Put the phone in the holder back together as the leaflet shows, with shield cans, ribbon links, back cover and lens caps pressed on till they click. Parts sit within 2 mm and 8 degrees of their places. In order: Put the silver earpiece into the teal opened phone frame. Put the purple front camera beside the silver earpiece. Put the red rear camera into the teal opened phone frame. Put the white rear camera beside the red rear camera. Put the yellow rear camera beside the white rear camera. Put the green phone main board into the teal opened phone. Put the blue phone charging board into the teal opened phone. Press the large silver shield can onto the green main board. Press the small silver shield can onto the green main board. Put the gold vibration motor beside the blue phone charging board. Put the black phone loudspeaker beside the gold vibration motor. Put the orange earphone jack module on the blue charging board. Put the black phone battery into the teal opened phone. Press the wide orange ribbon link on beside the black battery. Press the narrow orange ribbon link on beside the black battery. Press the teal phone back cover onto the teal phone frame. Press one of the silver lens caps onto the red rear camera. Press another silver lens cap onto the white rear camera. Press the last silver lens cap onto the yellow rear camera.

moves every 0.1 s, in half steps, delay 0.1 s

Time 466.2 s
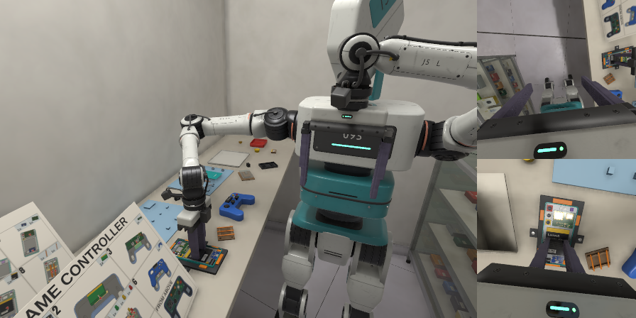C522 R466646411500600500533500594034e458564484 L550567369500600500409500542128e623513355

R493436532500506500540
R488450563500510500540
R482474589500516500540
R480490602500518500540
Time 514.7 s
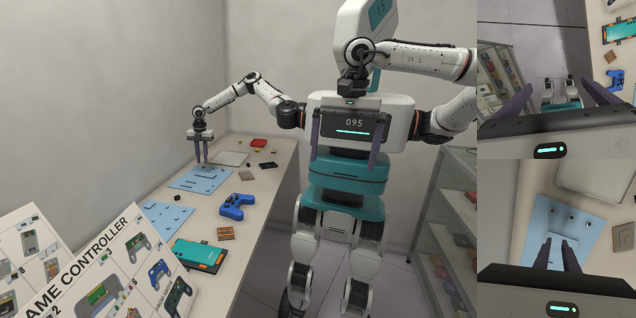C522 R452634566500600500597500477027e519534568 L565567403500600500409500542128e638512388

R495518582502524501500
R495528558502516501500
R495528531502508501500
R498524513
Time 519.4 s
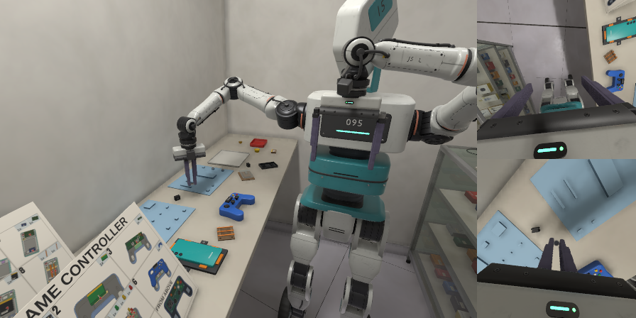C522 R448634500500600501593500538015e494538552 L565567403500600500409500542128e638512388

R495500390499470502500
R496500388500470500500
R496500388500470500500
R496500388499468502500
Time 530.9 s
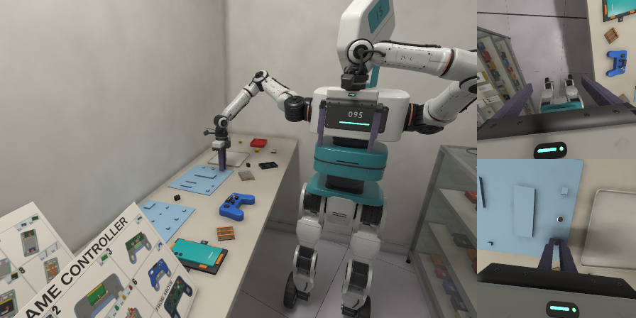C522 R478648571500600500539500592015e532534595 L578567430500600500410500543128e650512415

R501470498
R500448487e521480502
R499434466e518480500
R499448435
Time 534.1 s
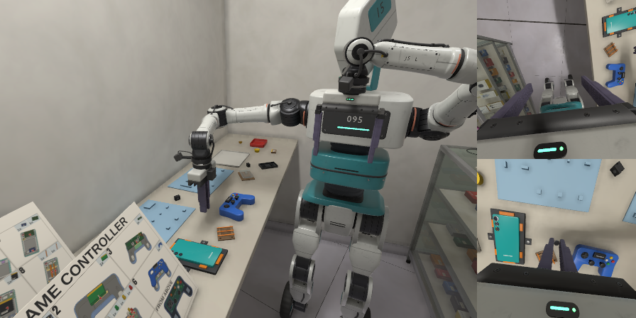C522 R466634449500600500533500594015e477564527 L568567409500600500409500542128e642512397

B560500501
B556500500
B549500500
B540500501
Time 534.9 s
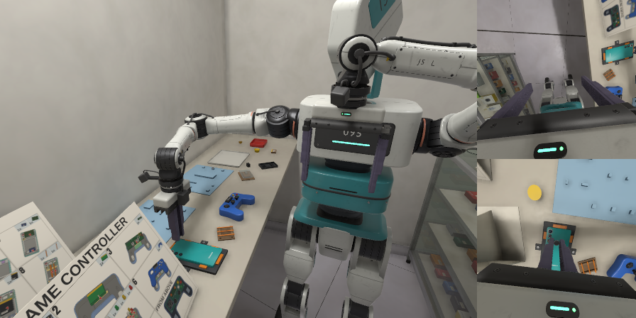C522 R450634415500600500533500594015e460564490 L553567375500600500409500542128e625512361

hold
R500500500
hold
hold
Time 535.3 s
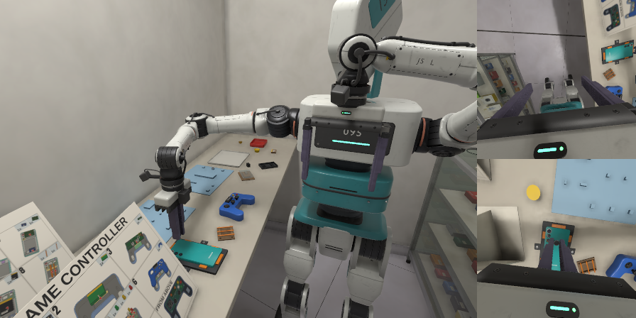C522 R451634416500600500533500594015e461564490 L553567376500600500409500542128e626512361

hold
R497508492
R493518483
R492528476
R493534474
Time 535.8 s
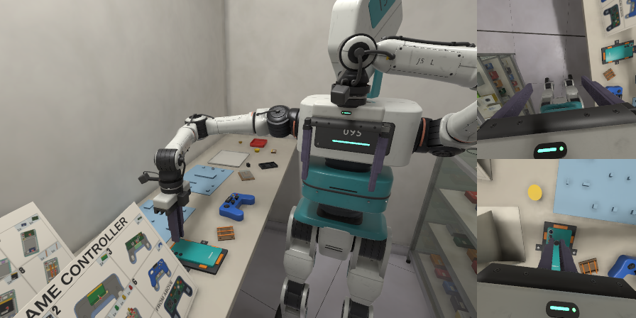C522 R450636414500600500533500594015e460566488 L553567376500600500409500542128e626512361

R494534481
R497530492
R499524497
R500518500
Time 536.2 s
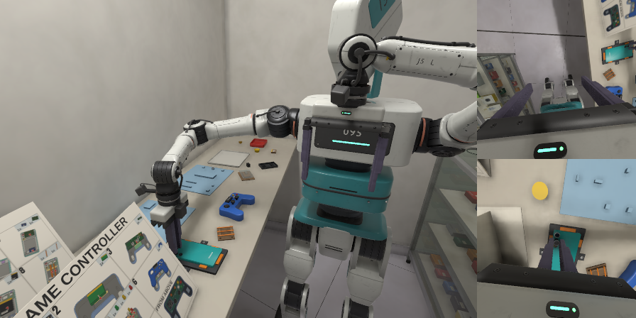C522 R449643410500600500533500594015e460569484 L553567376500600500409500542128e626512361

R500510500
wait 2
R500500500
hold
R500500500500500500503
hold
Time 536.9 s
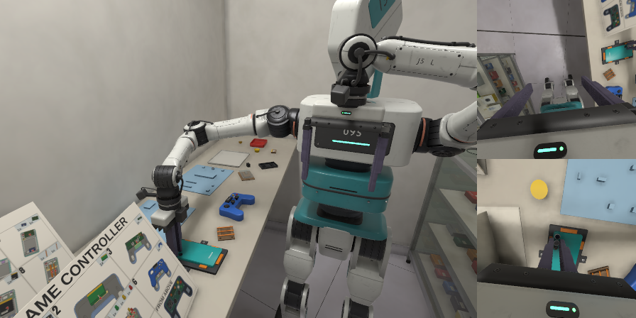C522 R449646410500600500533500594015e460570484 L553567376500600500409500542128e626512361

R500498500
R500492500
R500492500500498500493
R500496500500500500482
hold
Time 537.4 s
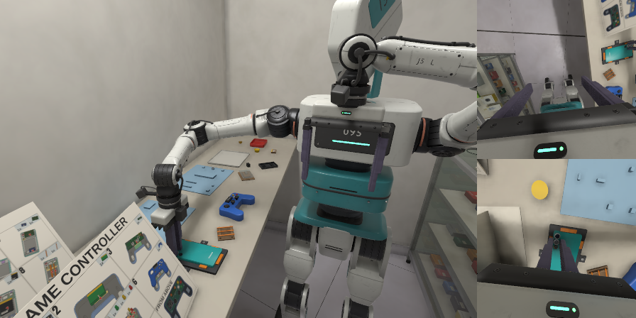C522 R449644410500600500532500595018e460570484 L553567376500600500409500542128e625512361

hold
hold
hold
R500504500
R500512500
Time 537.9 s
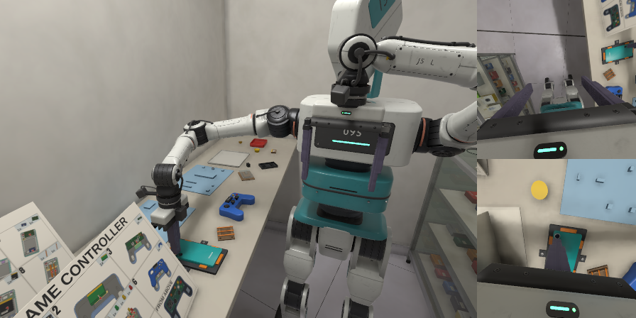C522 R449644410500600500533500594000e460570484 L553567376500600500409500542128e625512361

R500516500
R500518500
R500522500
hold
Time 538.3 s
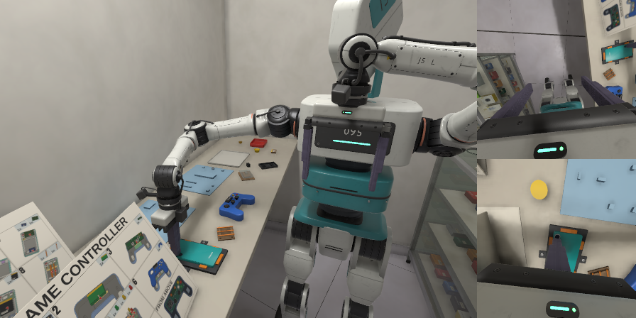C522 R449646410500600500533500594000e460570484 L553567376500600500409500542128e625512361

hold
R500506500
R501490503
R499460515500506500500
R499434533498516499527
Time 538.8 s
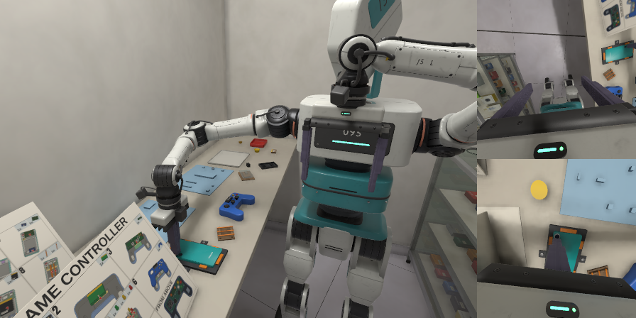C522 R449644410500600500533500594000e460570484 L553567376500600500409500542128e626512361

R497446564498532499500
R495472591500548500500
R495490605500554500500
R496496610501556498500
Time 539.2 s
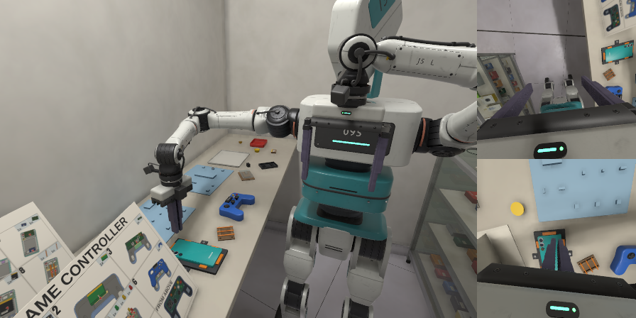C522 R447634427499600499559501581017e462560497 L553567376500600500409500542128e626512361

R496500610501556498500
R495500609501556498500e550434570
R495500609501556498500
R495500607500556500500
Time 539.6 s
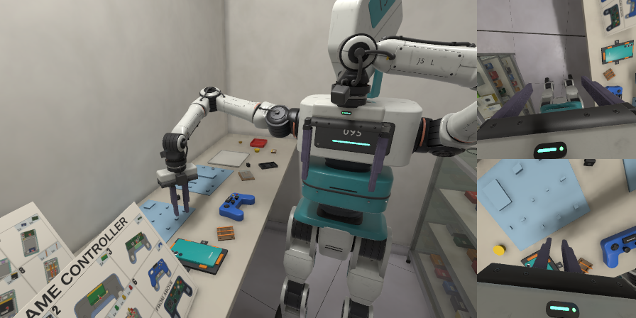C522 R446634451500600500588500548027e472544515 L553567376500600500409500542128e626512361

R496500610500556500500
R496500610501556498500
R495500609501556498500e557468538
R495500609500556500500
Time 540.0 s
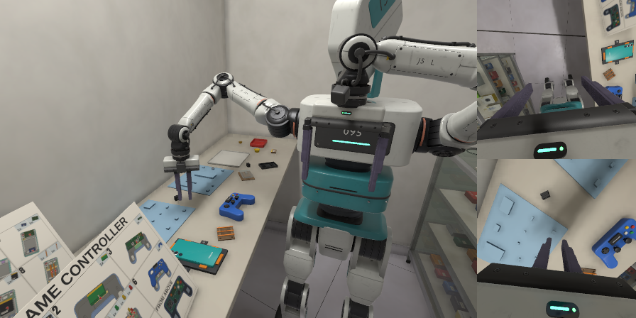C522 R445634476500600500600500506027e485531526 L553567376500600500409500542128e626512361

R495500609500558500500
R496500610502558501500
R499500609502556501500
R499500609501556498500e540496522
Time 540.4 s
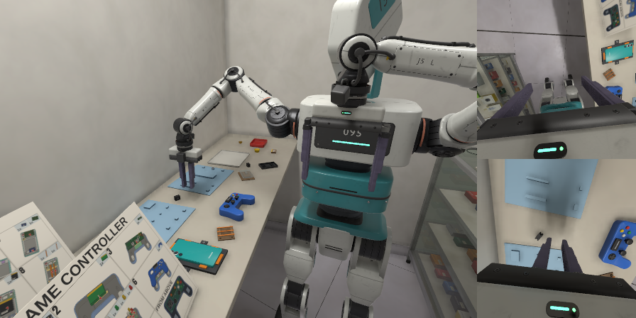C522 R444634500499600499592500462027e497526533 L553567376500600500409500542128e626512361

R499500609501558498500
R501500610502560501500
R505500610502560501500
R511500608502560501500
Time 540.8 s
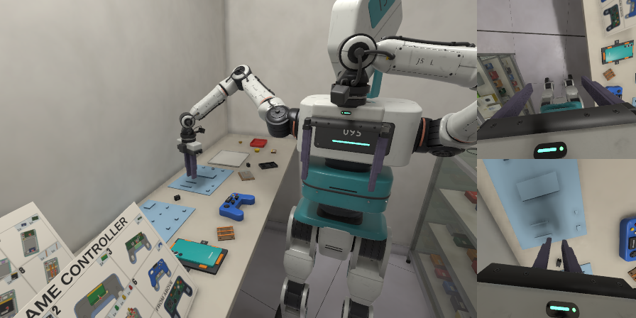C522 R445634525500600500566500425027e505525537 L553567376500600500409500542128e626512361

R518500607502560501500e529506514
R528500606500562500500
R537500604501562498500e521496506
R544500600501562498500e505482494
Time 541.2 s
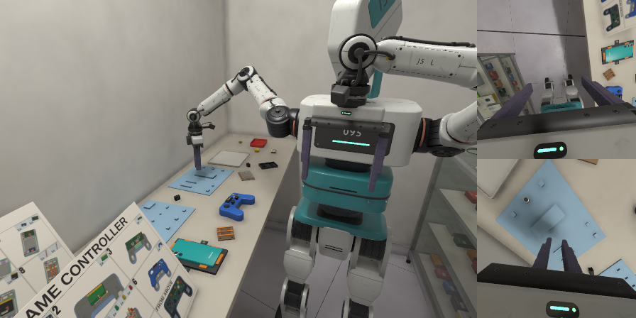C522 R450634549500600499523499403027e512526540 L553567376500600500409500542128e626512361

R546500595502562501500e496474487
R547500589502558501500e491480487
R542500577503548499500e490492493
R533504559503538499500e497504501
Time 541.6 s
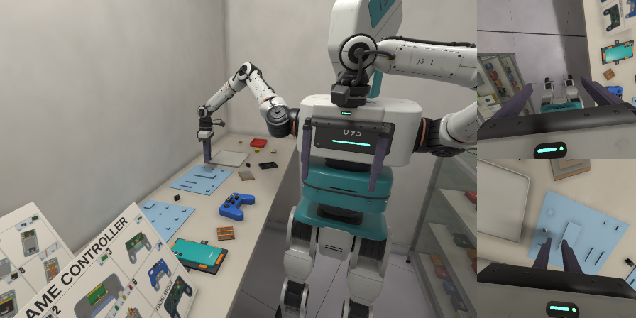C522 R460634570500600500477500403027e512522539 L553567376500600500409500542128e626512361

R521508538500526500500e500510504
R512510521500514500500e500510504
Re499504502
hold
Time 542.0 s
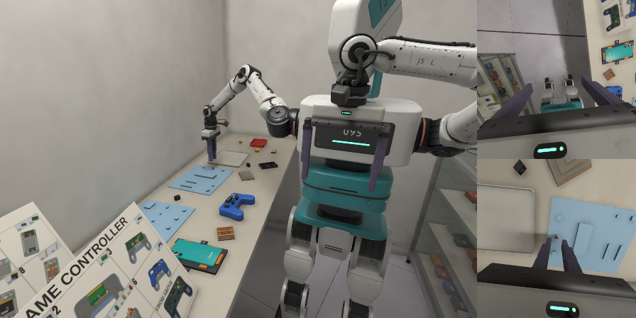C522 R464636577500600500461500408027e512524539 L553567376500600500409500542128e626512361

R500500500
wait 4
R502500501
hold
hold
hold
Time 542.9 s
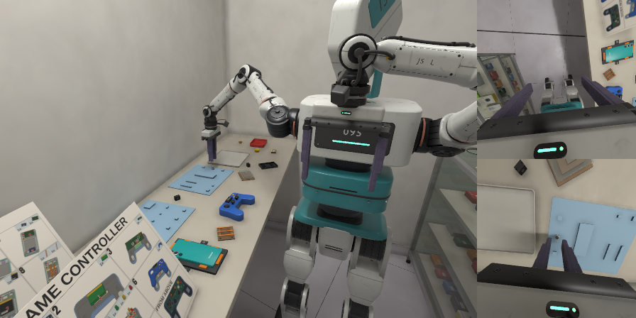C522 R464636577500600500461500408027e512524539 L553567376500600500409500542128e625512361

R500514500
R498530499
R498544499
R498550499
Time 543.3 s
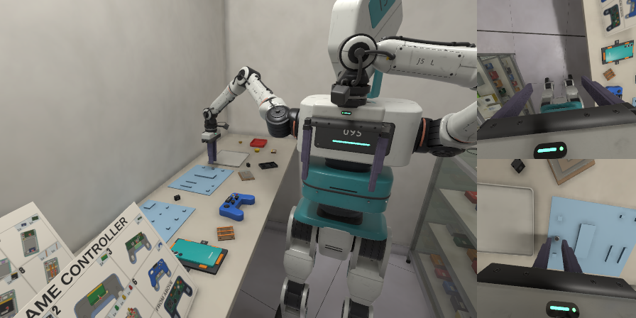C522 R464640577500600500461500408027e511526540 L553567376500600500409500542128e625512361

R498542499
R500526500
R500512500
hold
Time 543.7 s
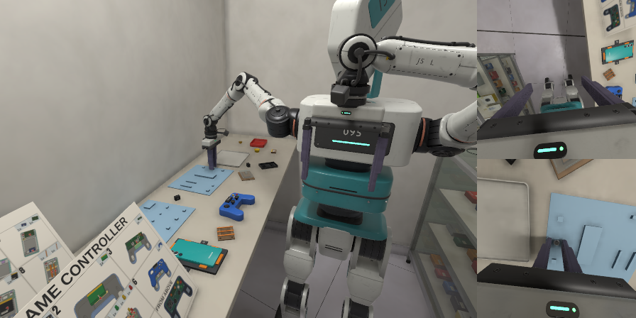C522 R464648577500600500461500408027e509532542 L553567376500600500409500542128e626512361

hold
R500500500500500500485
hold
hold
hold
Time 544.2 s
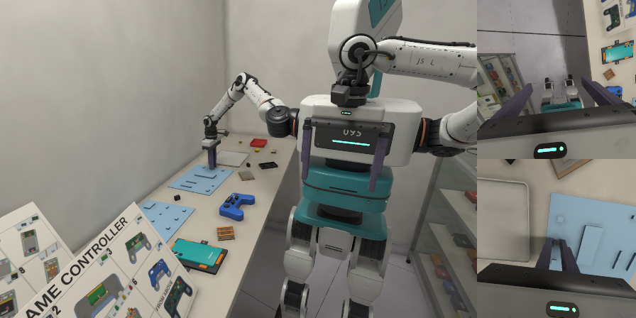C522 R464648577500600500461500408014e509532542 L553567376500600500409500542128e626512361

hold
hold
R500486500
R499470497
R500448487500492500500
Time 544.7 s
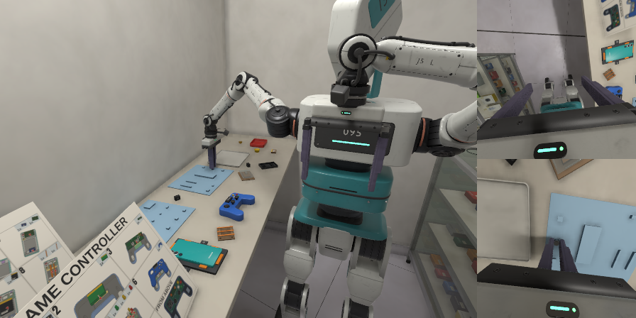C522 R464646577500600500461500408015e509531541 L553567376500600500409500542128e625512361

R499434470500482500500
R496446440500466500500
R492470409500452500500e489438459
R490488394500444500500e469438446
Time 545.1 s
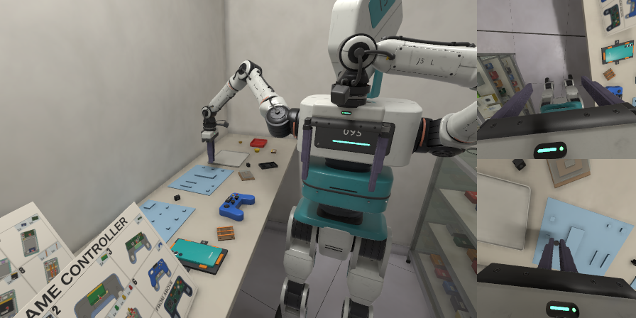C522 R463634567499600501480501402015e512520537 L553567376500600500409500542128e625512361

R492498391498440499500e471452452
R494502392498440499500
R492502391498440499500
R492500391498440499500
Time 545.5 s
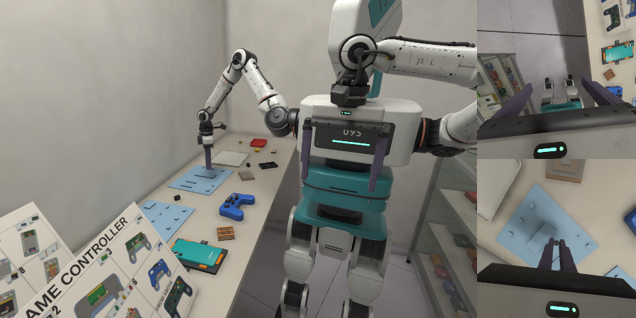C522 R462634543500600501526501403015e506508526 L553567376500600500409500542128e625512361

R492500391498442499500
R492500391498442499500
R493500389498440499500
R492500391497440501500
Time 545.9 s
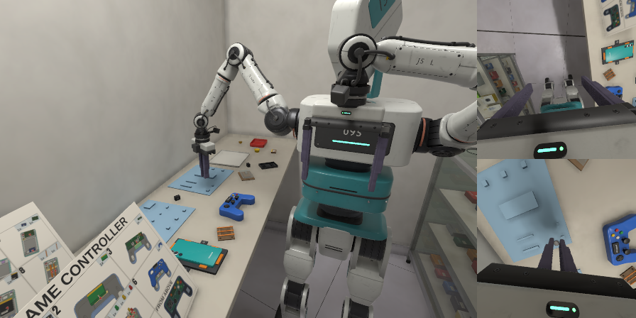C522 R460634518500600501566501425015e502504519 L553567376500600500409500542128e625512361

R492500391497440501500e477500479
R492500391498442499500e471506481
R492502391498442499500
R492502391498440499500
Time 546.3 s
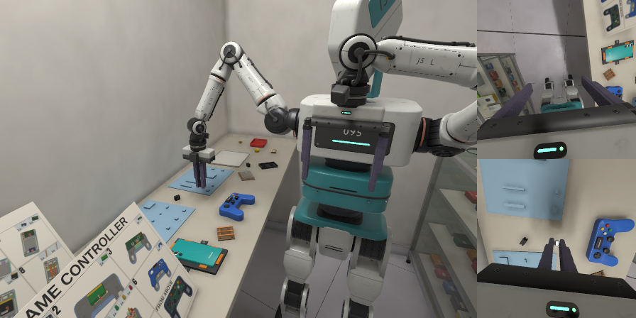C522 R458634493500600501593500463015e495503512 L553567376500600500409500542128e625512361

R492500391498440499500
R492500391497440501500
R492500391497442501500
R492500391500442500500
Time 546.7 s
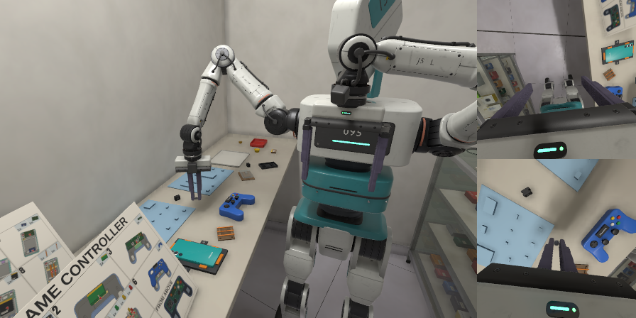C522 R457634469500600500600500510015e486506505 L553567376500600500409500542128e625512361

R492500391500440500500
R490500390497440501500
R490500390497442501500
R491500393498442499500e452554453
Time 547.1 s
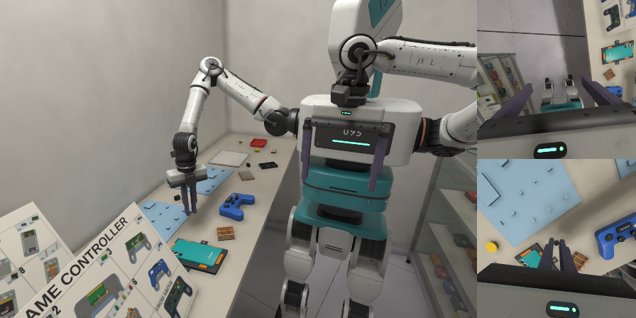C522 R455634445500600501585500553015e475516499 L553567376500600500409500542128e626512361

R493500394498442499500e459544439
R493500394497444501500e466536429
R491500397497446501500e478520419
R495510412497452501500
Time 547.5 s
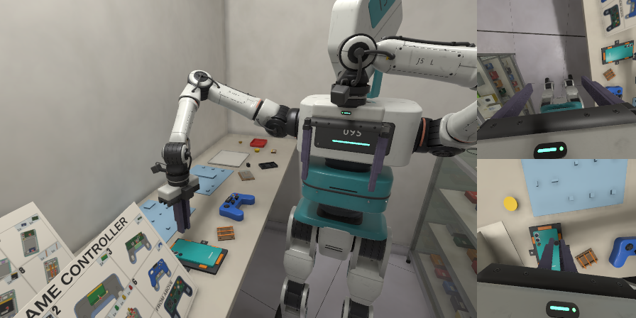C522 R453634421500600501554499584015e465526486 L553567376500600500409500542128e626512361

R496520431497464501500
R497522456496480500500
R498518481496490500500
R501510494
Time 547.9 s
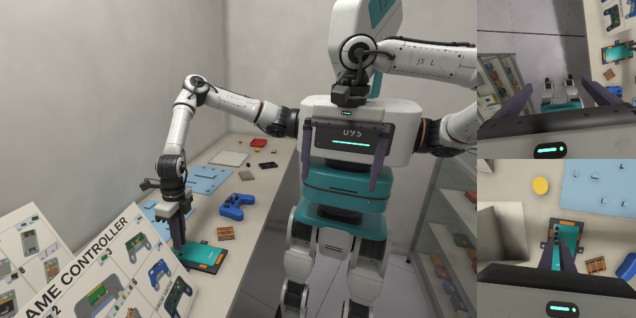C522 R452638409500600500533500594015e463529471 L553567376500600500409500542128e625512361

hold
hold
hold
R499508502
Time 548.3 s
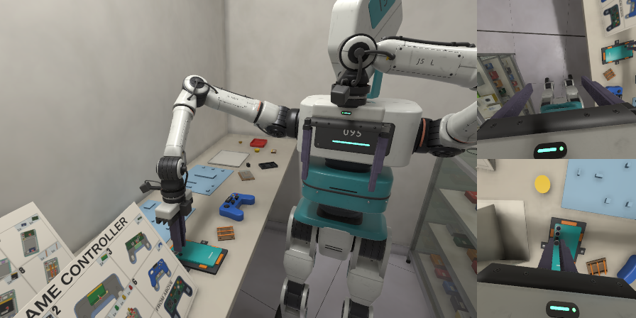C522 R453639409500600499532501595015e463529470 L553567376500600500409500542128e625512361

R499516502
R498522499
R498524499
R500520500
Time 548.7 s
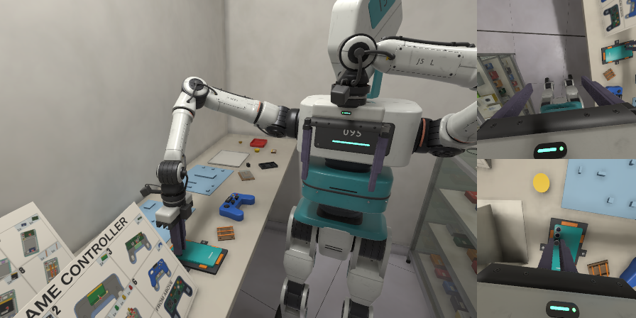C522 R452643409500600499532501595015e463530469 L553567376500600500409500542128e625512361

R500514500
hold
R500502500
hold
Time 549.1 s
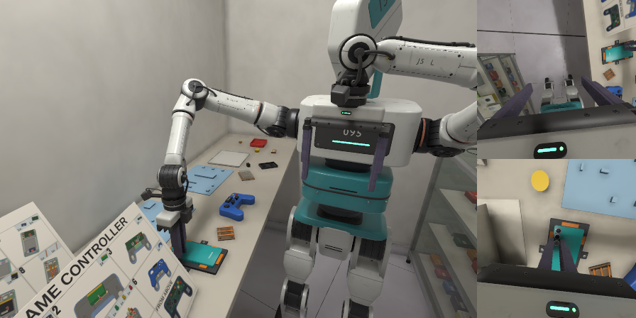C522 R452646409500600499532501595015e462532467 L553567376500600500409500542128e625512361

hold
R500500500502500501503
hold
R500496500
R500492500
R500492500499500497482
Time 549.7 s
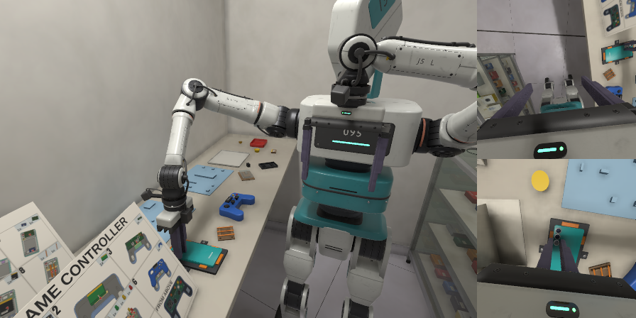C522 R452645409499600500532500595018e463531467 L553567376500600500409500542128e625512361

R500496500
R500498500500500500500
hold
R500500500
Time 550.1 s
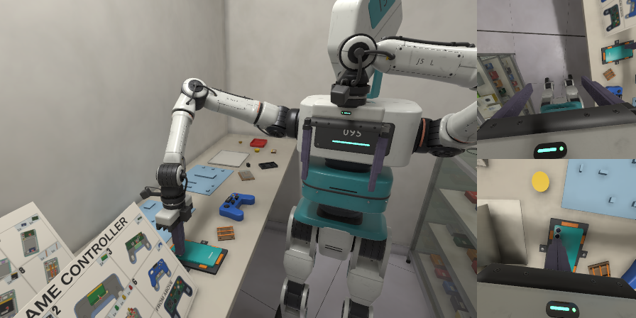C522 R452644409500600500532500595000e463531468 L553567376500600500409500542128e625512361

hold
R500504500
R500512500
R500516500
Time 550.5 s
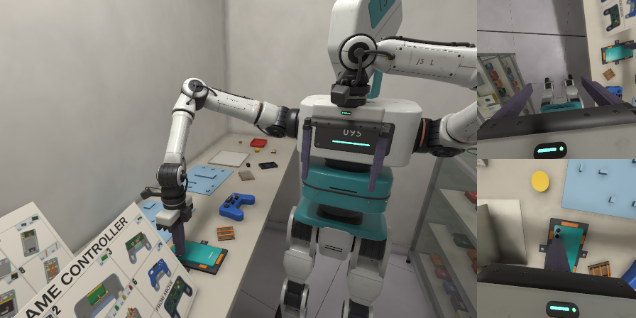C522 R452645409500600500532500595000e463531468 L553567376500600500409500542128e625512361

R500516500
R500518500
R500520500
hold
